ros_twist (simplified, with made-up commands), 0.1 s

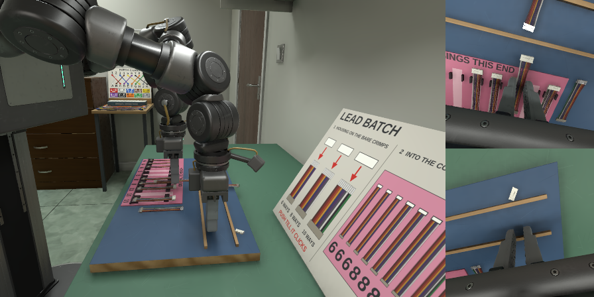R 651 -179 46, 0 0 -100, 31 -95 0, 14. L 508 1 57, 1 0 -100, 31 -95 0, 13. Camera 750 -638 339, -16 95 -28, 98 18 2

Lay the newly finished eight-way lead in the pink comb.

right_twist: {linear: {x: 0.000, y: 0.000, z: 0.000}, angular: {x: 0.00, y: 0.00, z: 0.00}}
right_gripper: {position: 0.014}
left_twist: {linear: {x: -0.139, y: 0.191, z: 0.009}, angular: {x: 0.00, y: 0.00, z: 0.00}}
left_gripper: {position: 0.000}
